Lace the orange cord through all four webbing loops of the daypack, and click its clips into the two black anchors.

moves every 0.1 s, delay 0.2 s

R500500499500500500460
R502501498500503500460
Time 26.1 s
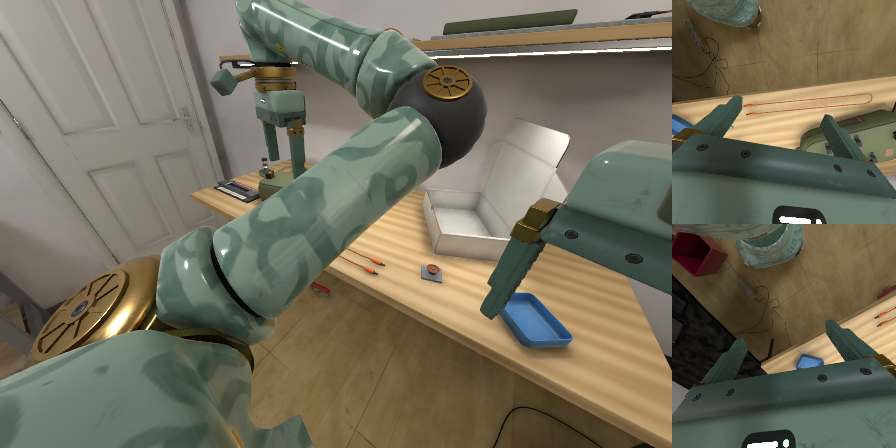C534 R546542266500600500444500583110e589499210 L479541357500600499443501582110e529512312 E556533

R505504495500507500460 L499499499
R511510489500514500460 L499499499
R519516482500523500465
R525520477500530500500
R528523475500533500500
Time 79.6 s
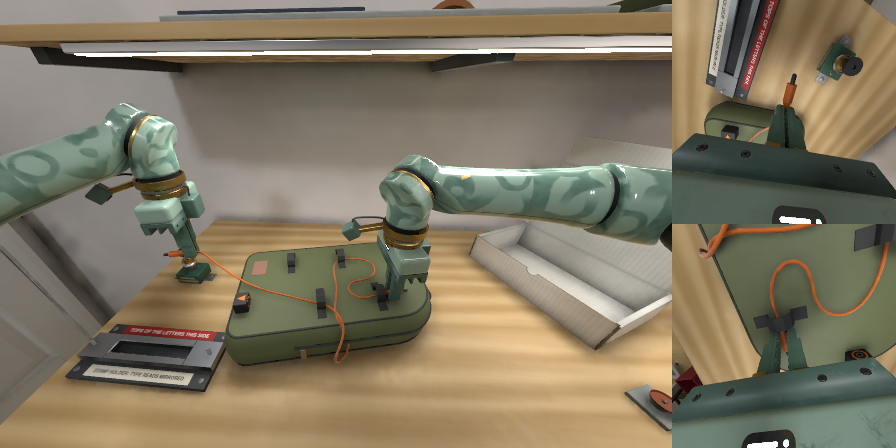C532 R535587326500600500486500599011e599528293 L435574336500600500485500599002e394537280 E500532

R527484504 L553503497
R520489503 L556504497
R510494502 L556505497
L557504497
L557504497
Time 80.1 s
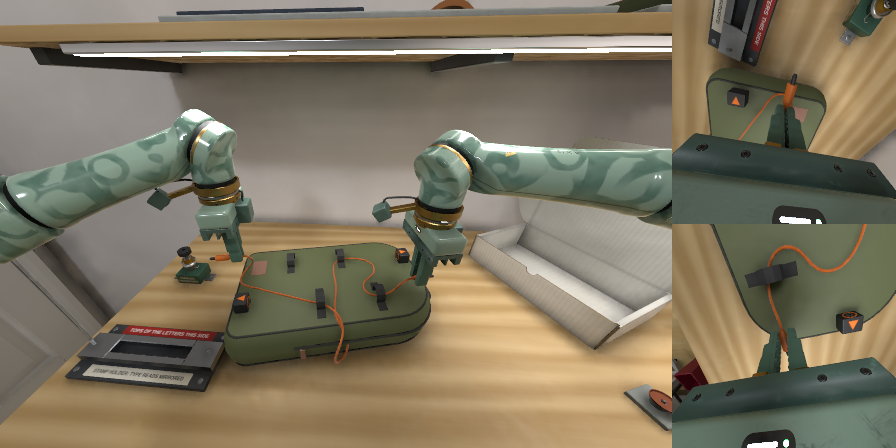C532 R546581328500600500486500599011e606525288 L461577335500600499485500599002e408538291 E500532

R500499499 L557505497
L555505501e547507515
L551506509
L537508524
L520509537
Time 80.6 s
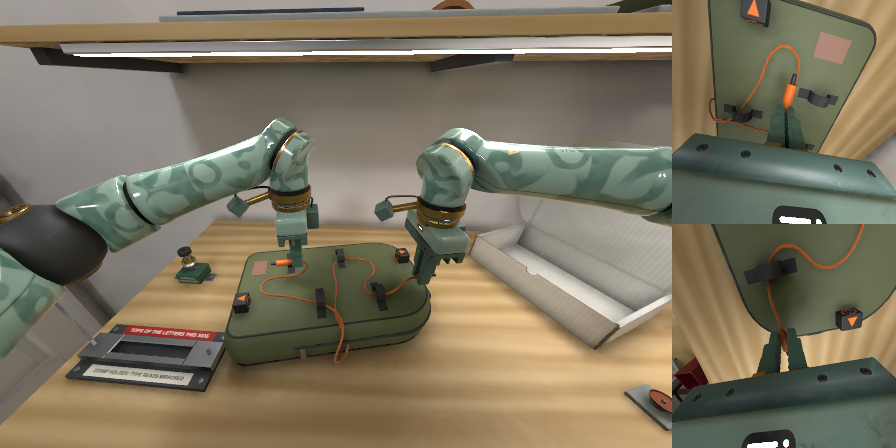C532 R546581328500600500486500599011e606525288 L490580337500600499485501599002e432541300 E500532

L507506535
L500503524
L498501512502500500500
hold
hold
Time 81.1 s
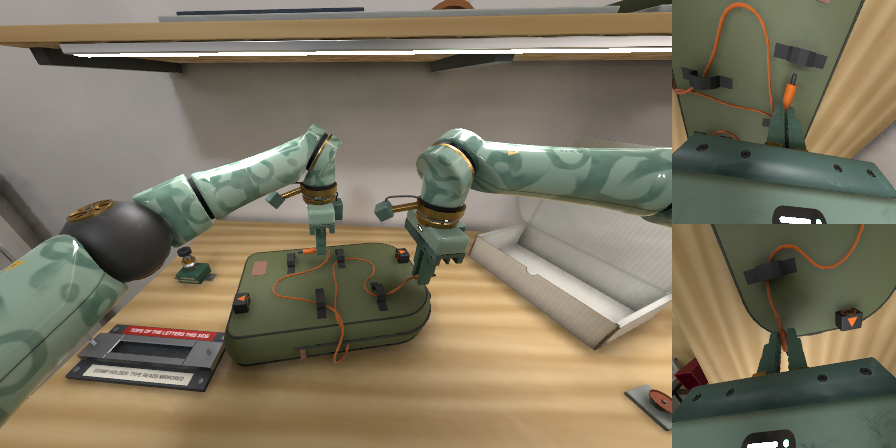C532 R546581328500600500486500599011e606525288 L495583351500600499485501599002e445540301 E500532

hold
hold
hold
hold
hold
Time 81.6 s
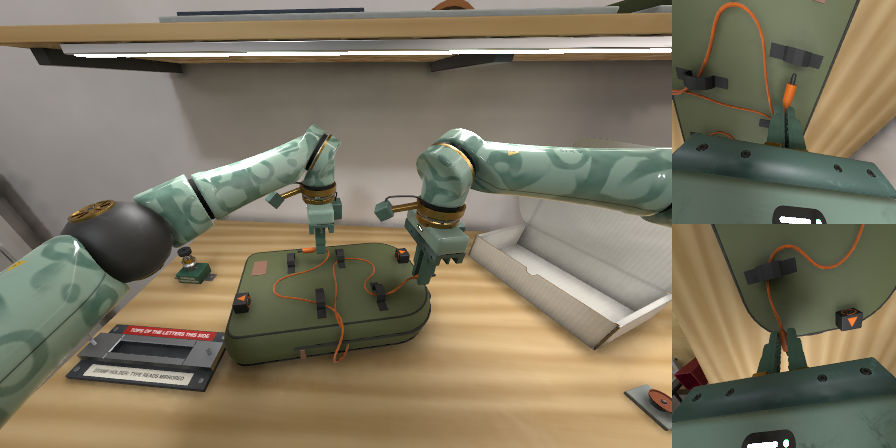C532 R546581328500600500486500599011e606525288 L495583351500600500485500599002e445540301 E500532

hold
L499506500
L498512500
L497513499
L495509498
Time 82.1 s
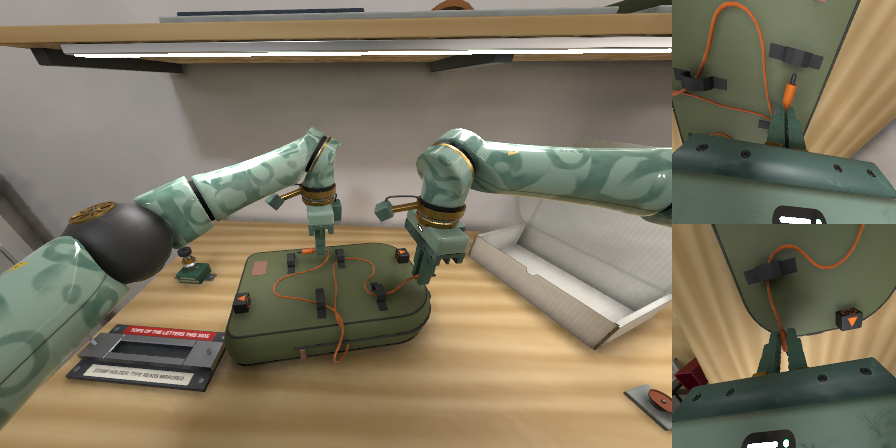C532 R546581328500600500486500599011e606525288 L495586351500600500485500599002e444542301 E500532

L491506498
L486502498
L482500497
L480499496
L482500497
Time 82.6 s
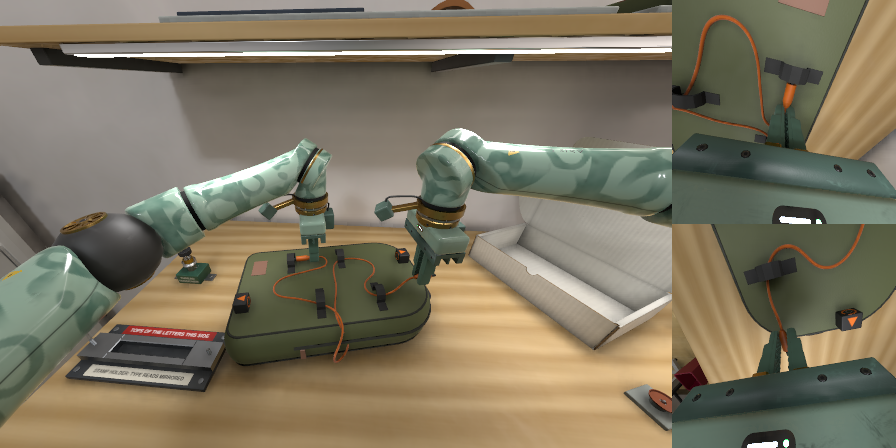C532 R546581328500600500486500599011e606525288 L489589350500600500485500599002e438544301 E500532

L487501498
L493502498
L496501499500500500519
hold
L500500499
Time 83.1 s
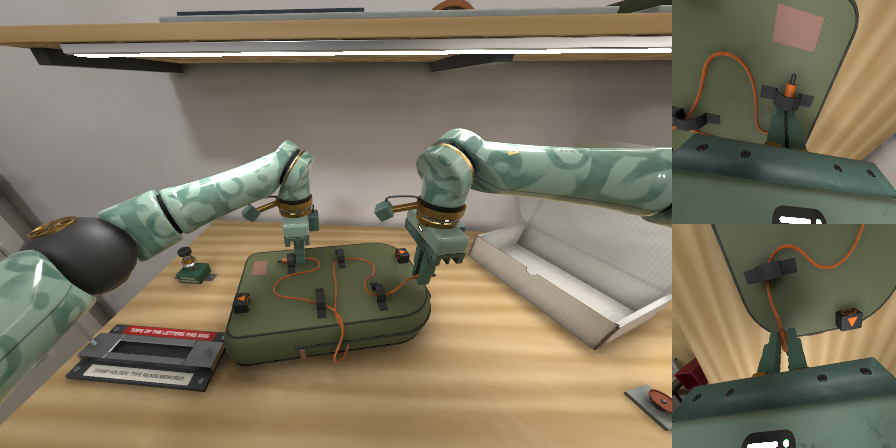C532 R546581328500600500486500599011e606525288 L483589349500600500485500599014e432545300 E500532

L500500499
L500498499
L501491500
L502483500
L501478499
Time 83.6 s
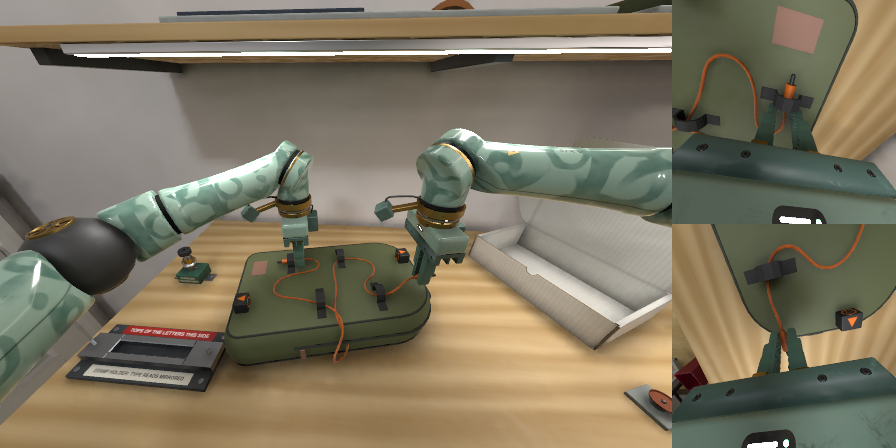C532 R546581328500600500486500599011e606525288 L483588349500600500485500599021e432544300 E500532

L499478499500500500503
L495483499
L493490498
L494495498
hold
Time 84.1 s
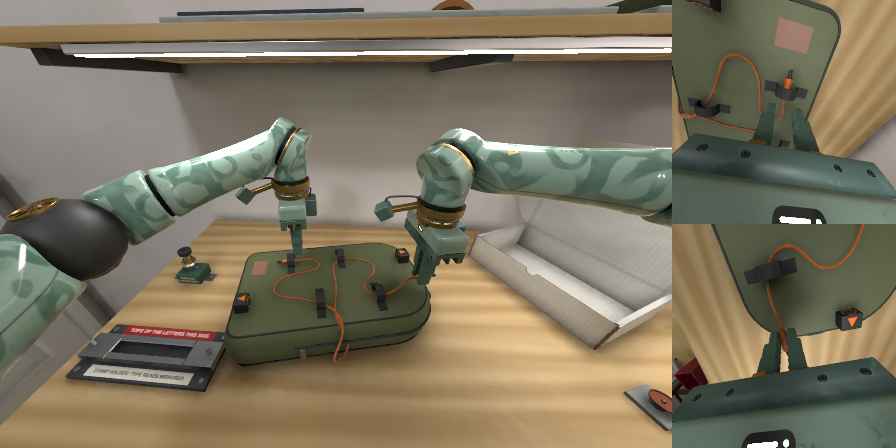C532 R546581328500600500486500599011e606525288 L482579349500600500485500599024e432539300 E500532

hold
hold
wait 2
L491499498
L483499497
L478501496
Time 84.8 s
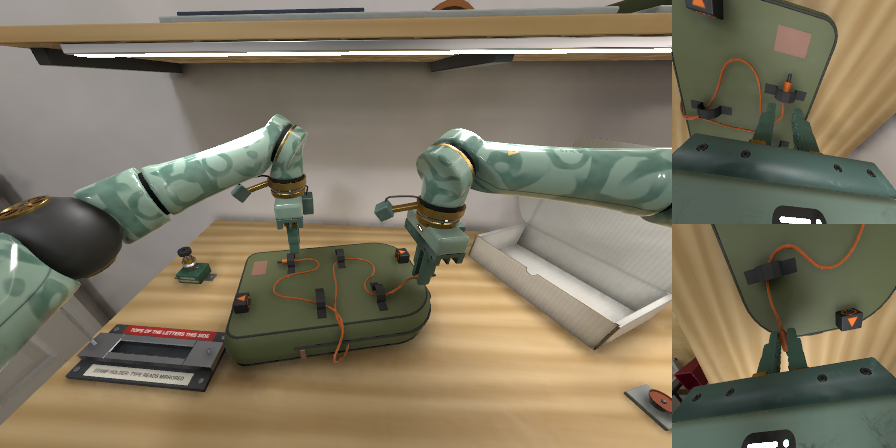C532 R546581328500600500486500599011e606525288 L480579349500600500485500599024e430538299 E500532

L480505497
L488512498
L495518499
L499520499
L501518499
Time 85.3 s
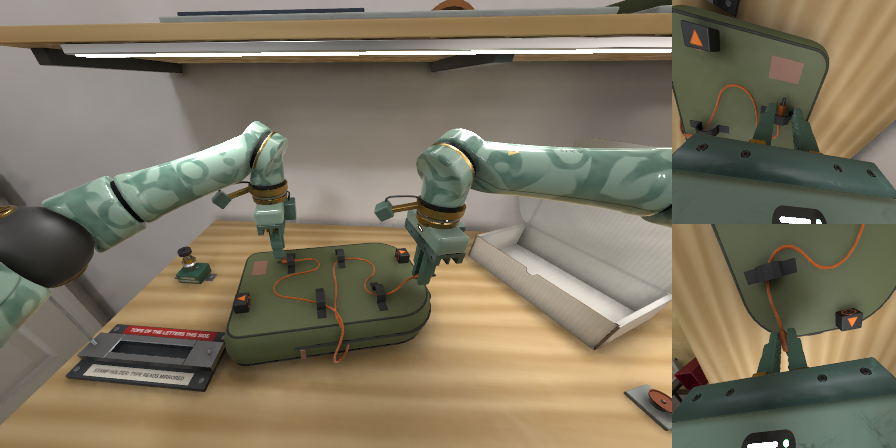C532 R546581328500600500486500599011e606525288 L473584347500600500485500599024e423542298 E500532

L502513499
L503508500
L503503500
hold
hold
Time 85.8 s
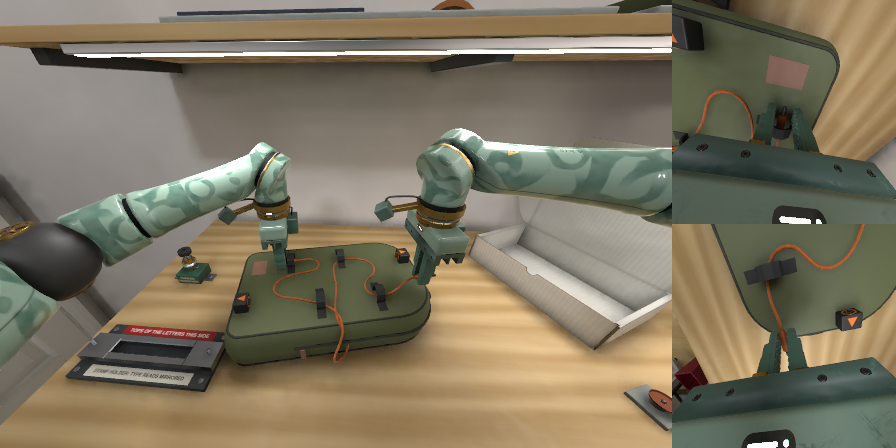C532 R546581328500600500486500599011e606525288 L473590348500600500485500599024e423546298 E500532

L500500499500500500476
hold
hold
hold
L499500499
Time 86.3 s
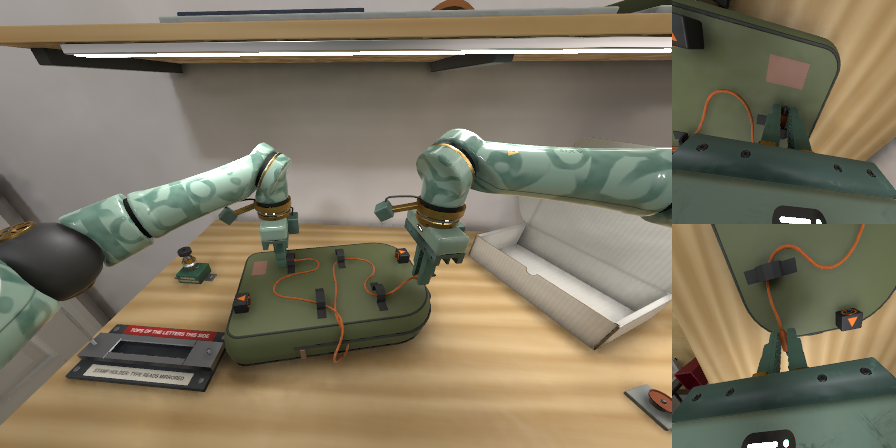C532 R546581328500600500486500599011e606525288 L473590347500600500485500599011e423546298 E500532

L495499499
L490498498
L487498498
L488499498
L493500498
L497500499500500500510
L500499499500500500508
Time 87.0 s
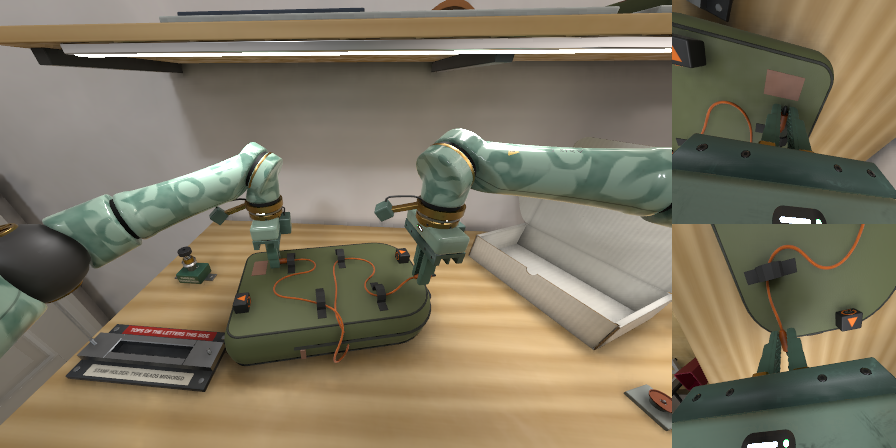C532 R546581328500600500486500599011e606525288 L469590347500600500485500599011e418545296 E500532

hold
hold
L501500500
L505500500
L510499501
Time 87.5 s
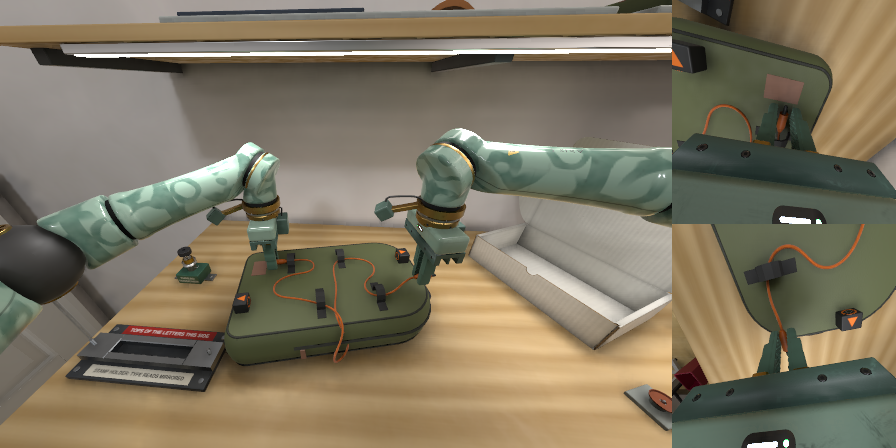C532 R546581328500600500486500599011e606525288 L468590347500600500485500599019e418545296 E500532

L511499501
L509500501
L505501500
hold
hold
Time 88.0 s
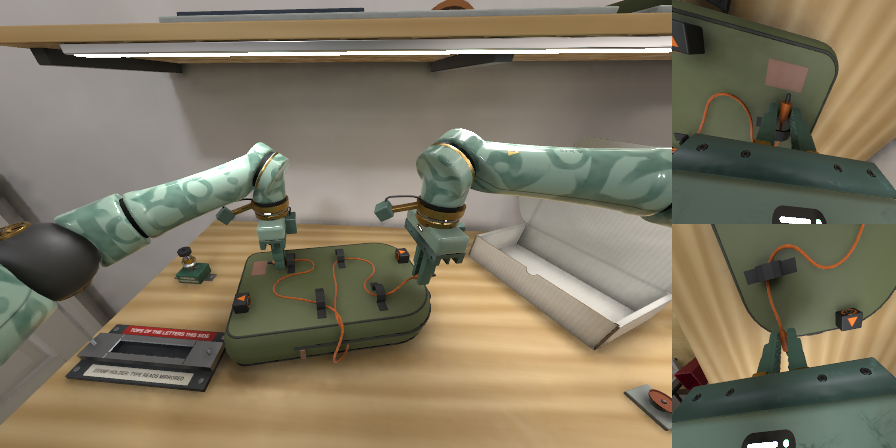C532 R546581328500600500486500599011e606525288 L473590347500600500485500599019e422545298 E500532

L500500499500500500481
hold
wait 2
L498498499
L495494499
R498500502 L487488498
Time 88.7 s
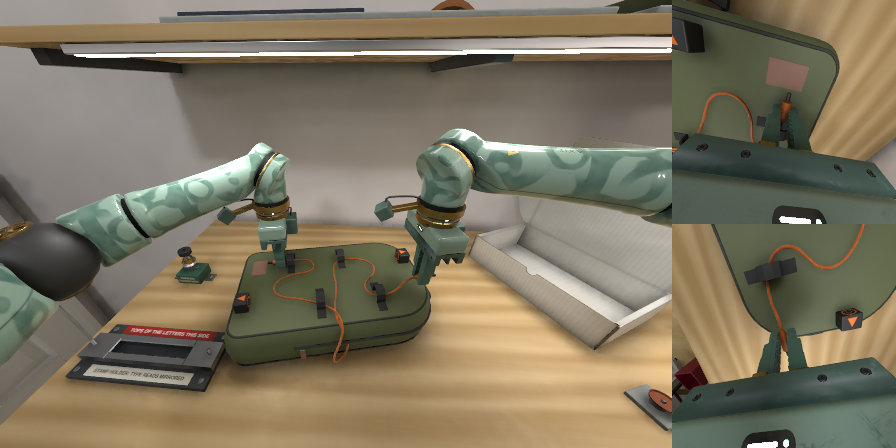C532 R546581328500600500486500599011e606525288 L472590347500600500485500599011e422545298 E500532

R495500505 L479483496
R488500512 L482484487
R480501520 L497489472e484500494
R475503527 L512494461e489505496
R472504531 L520498457e495507498
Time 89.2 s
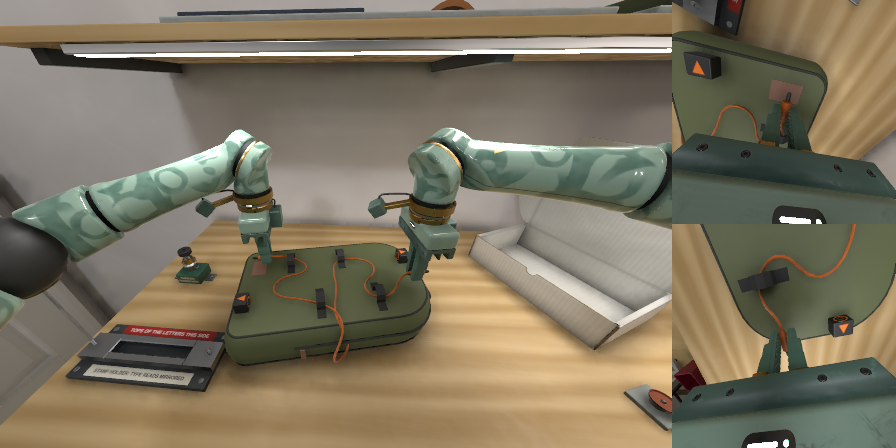C532 R541581333500600499486501599011e600525292 L467583342500600501485499599011e414543294 E500532

R476507532 L519503459
R483511529 L514509464499500500500
R492513524 L508512471
R497511517 L504511480
R499506509 L502507488
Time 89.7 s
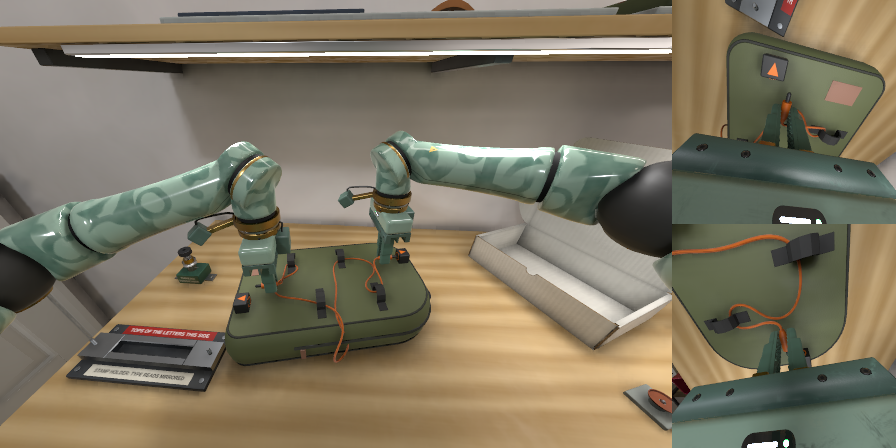C532 R531586348500600499486501599011e583529299 L474586323500600501485499599011e412548293 E500532

R500503503 L501503494
R500500500501500500500
hold
R500499499
hold
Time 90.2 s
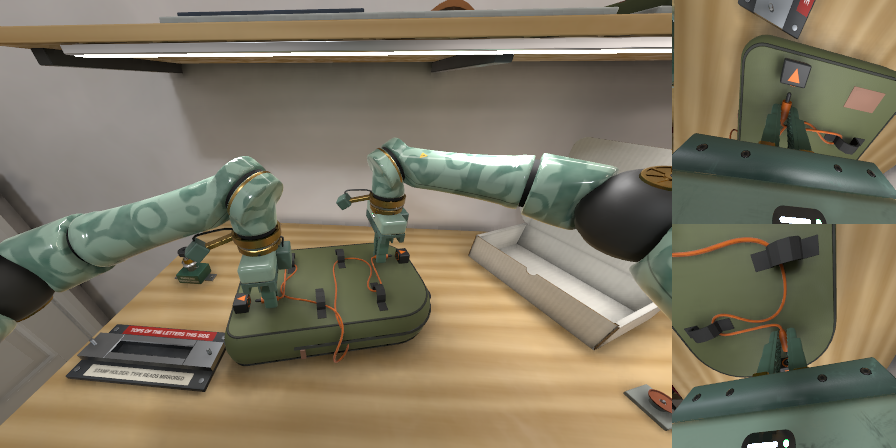C532 R531588350500600500486500599011e582530299 L475588320500600500485500599011e411549293 E500532

hold
R503499498 L498500499
R506499498 L495500498
R506499498 L495500498
R505499499 L495499498
R504499500 L495499499
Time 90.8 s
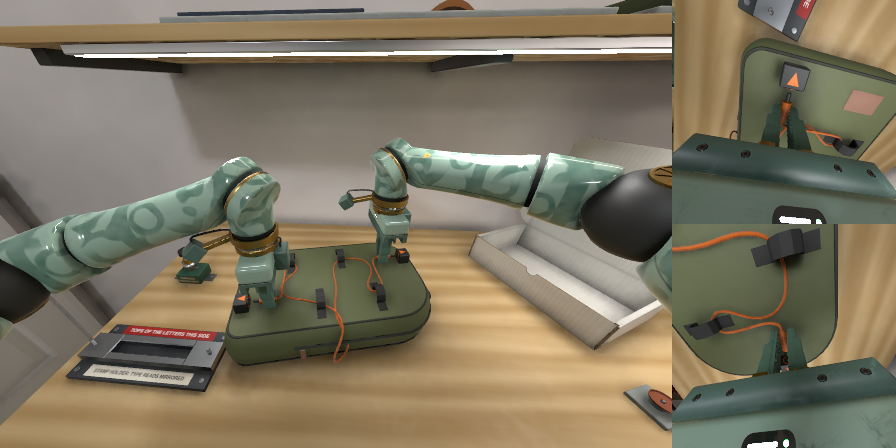C532 R532588350500600500486500599011e583530299 L473588320500600500485500599011e409550292 E500532

R505499500 L495499499
R506500500 L495499499
R506500500 L494499498
R507499501500500500500 L493500498
R507499500 L492500499
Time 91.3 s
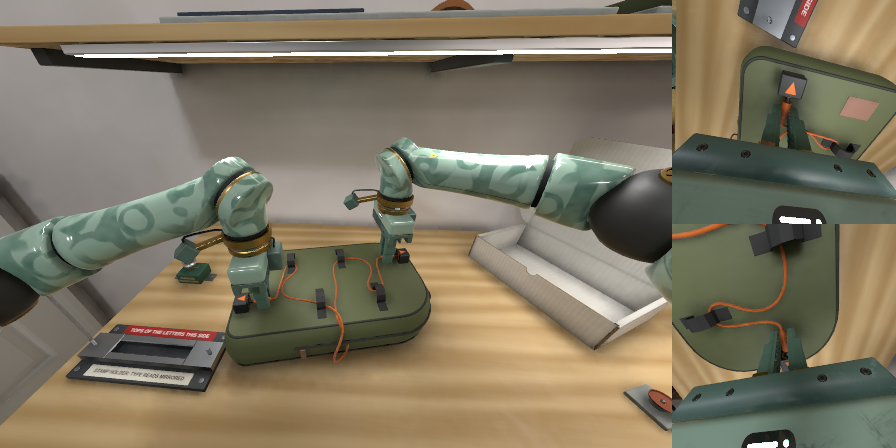C532 R535588350500600500486500599011e585530298 L471588319500600500485500599011e407550291 E500532

R508499501 L492500499
R508499501 L491500499
R507499501 L490500498
R509499501 L490500498
hold
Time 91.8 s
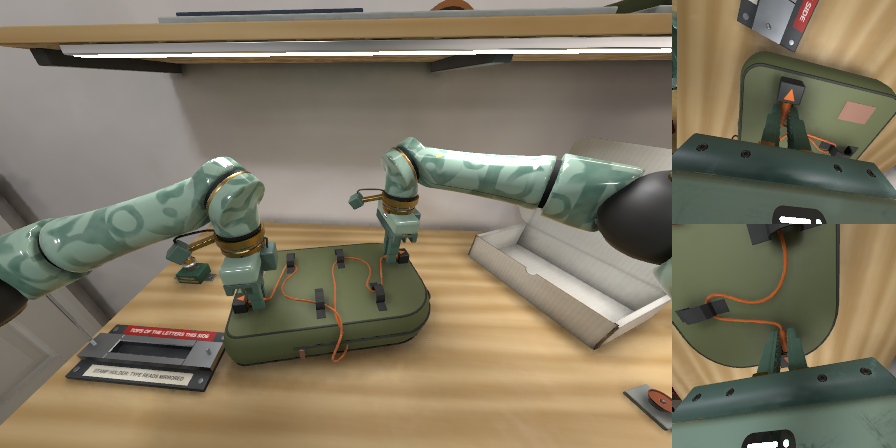C532 R537588350499600500485500599011e587530298 L469588319501600500485500599011e405550290 E500532

hold
hold
R505499501 L496500499
R502499500 L498499499
R500499500 L500499500
R498499499 L502499500
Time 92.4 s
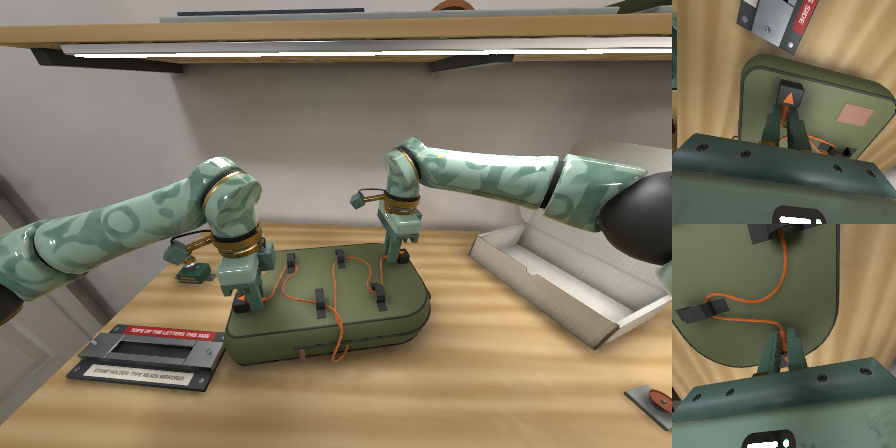C532 R537588350499600500486500599011e587530298 L469588319501600500485500599011e405550290 E500532

hold
hold
R499499499 L501499499
R500499499500500500521 L500499499500500499521
hold
L500499499500500500500
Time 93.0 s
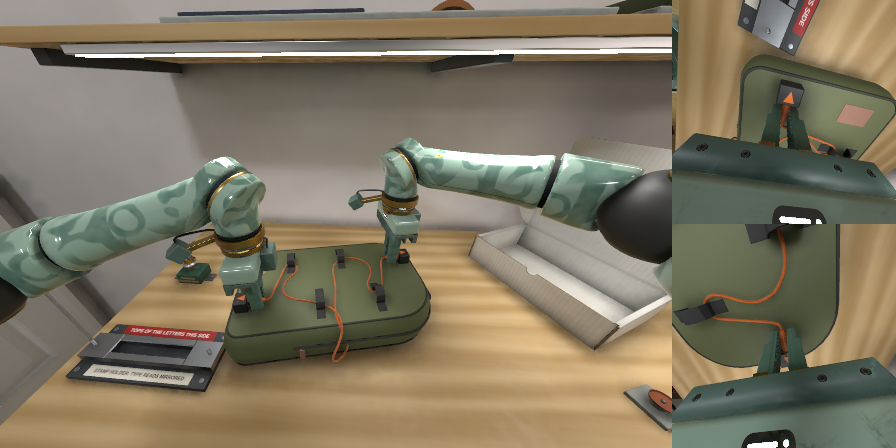C532 R537588350500600500486500599011e586530298 L469588319500600500485500599011e405549290 E500532

R500499500
R500498500 L500498500
R499492499 L500494500
R499484498 L501488499
R502471492 L501477496
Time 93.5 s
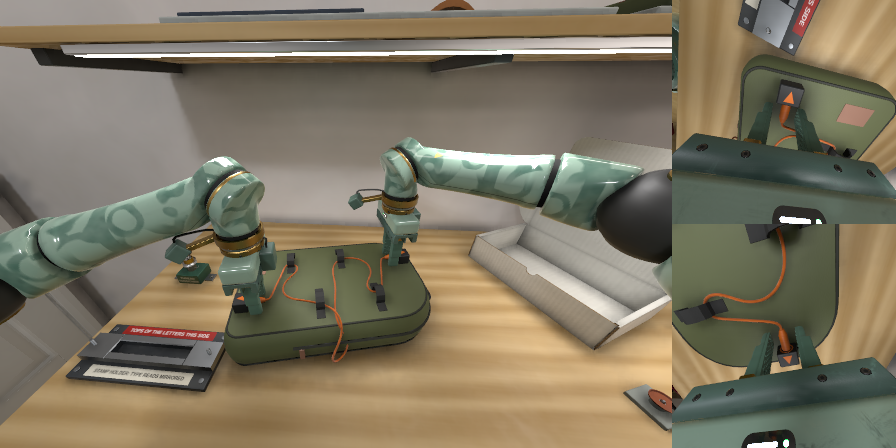C532 R537587350500600500486500599032e586529298 L469588319500600500485500599032e405549290 E500532

R506462483 L500468492
R514466469e528483485 L495467481
R520478457 L489472469
R524487452 L487480464
R523489455 L487485466
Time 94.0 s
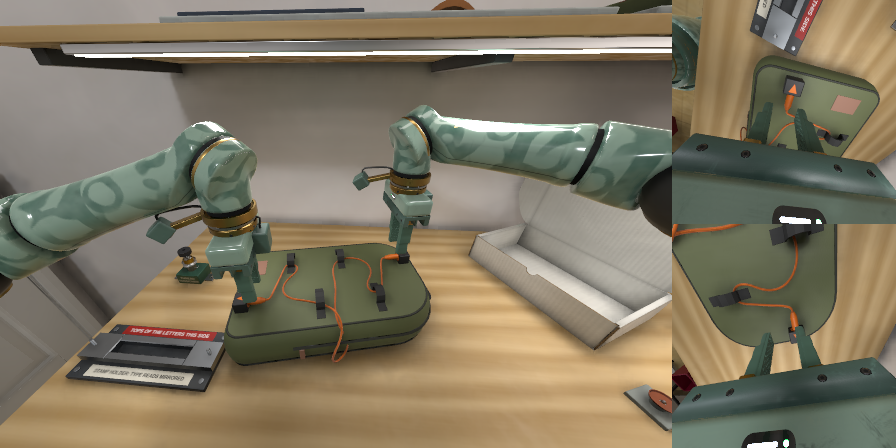C532 R540573341500600501486499599032e596521292 L468575314500600500485500599032e403541288 E500532

R517492465 L490491474
R511495477 L493495483
R505498489 L496498492
hold
L500500499
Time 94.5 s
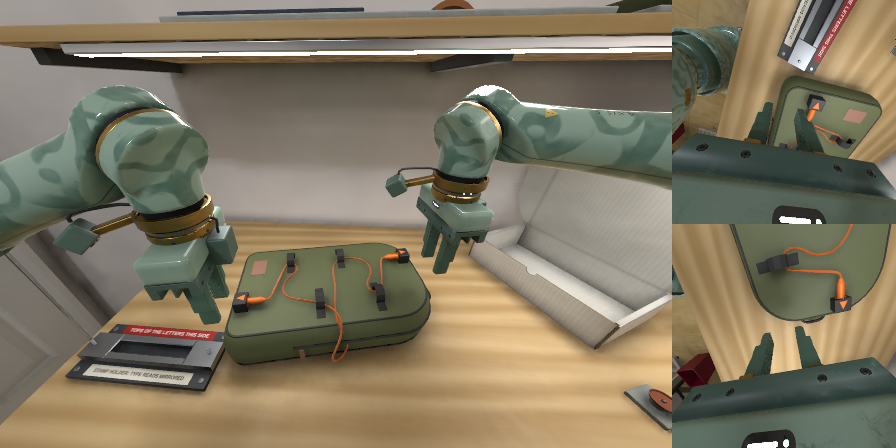C532 R549569324500600501486499599032e609519284 L463569300500600500485500599032e398539284 E500532

hold
hold
hold
hold
hold
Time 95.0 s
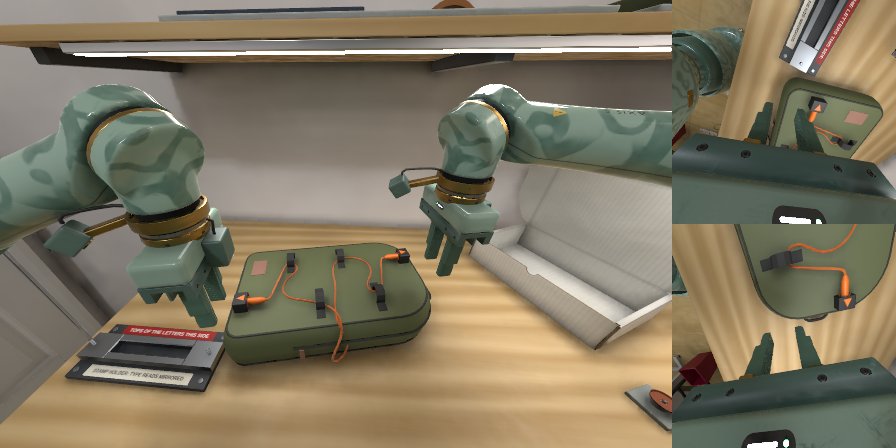C532 R549569324500600500486500599032e609519284 L463569300500600500485500599032e398539284 E500532

hold
hold
hold
hold
hold
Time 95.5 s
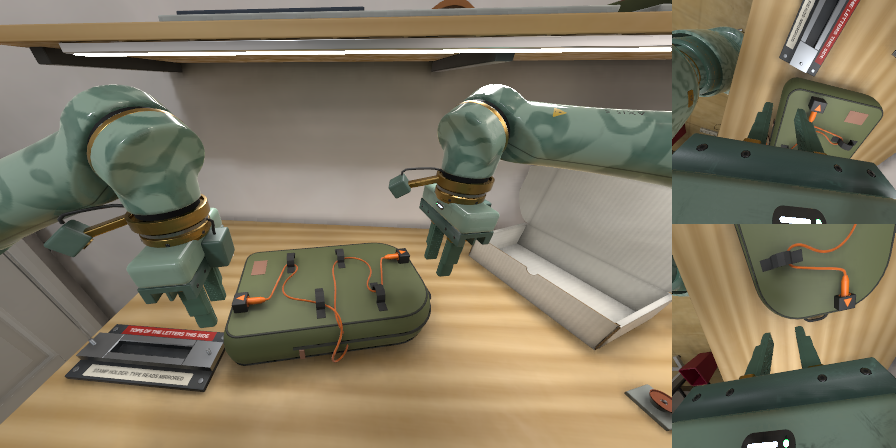C532 R549569324500600500486500599032e609519284 L463569300500600500485500599032e398539284 E500532

done
